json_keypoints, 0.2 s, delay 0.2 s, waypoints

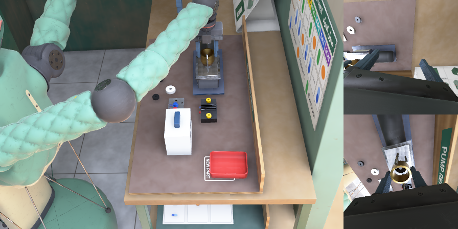R 675 423 159, 0 0 -100, 96 27 0, 51. L 534 619 237, 0 0 -100, 0 100 0, 110. Camera 1005 -724 1125, -27 62 -73, 95 31 -9
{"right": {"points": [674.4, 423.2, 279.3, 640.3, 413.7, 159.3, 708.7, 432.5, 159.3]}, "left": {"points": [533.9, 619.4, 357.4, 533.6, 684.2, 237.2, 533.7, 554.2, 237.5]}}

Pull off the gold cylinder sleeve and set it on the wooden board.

{"right": {"points": [677.8, 413.6, 359.3, 648.2, 405.5, 239.4, 707.0, 421.8, 239.3]}, "left": {"points": [533.6, 619.0, 357.5, 533.5, 683.9, 237.5, 533.6, 553.9, 237.6]}}
